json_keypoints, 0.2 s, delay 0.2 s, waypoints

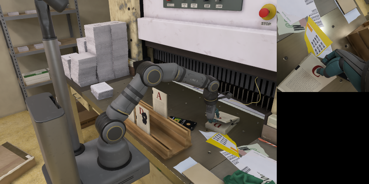R 597 -98 947, 73 9 -68, -67 -9 -73, 5, tips 12 30 104, 18 48 105, 3 48 105. Base. Camera -236 -703 1565, 48 77 -42, 83 -55 -6
{"arm": {"points": [509.3, -108.8, 1028.4, 605.1, -96.6, 956.0, 588.0, -98.9, 937.5], "thumb": [12.4, 30.2, 104.4], "index": [17.8, 47.9, 105.2], "middle": [2.9, 48.3, 105.3]}, "base": [0.0, 0.0, 0.000]}

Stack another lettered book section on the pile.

{"arm": {"points": [518.8, -109.9, 1019.2, 610.9, -96.6, 939.8, 573.7, -101.6, 910.2], "thumb": [12.3, 15.9, 104.5], "index": [17.8, 62.1, 105.5], "middle": [2.9, 59.6, 105.5]}, "base": [1.0, 0.5, 0.001]}
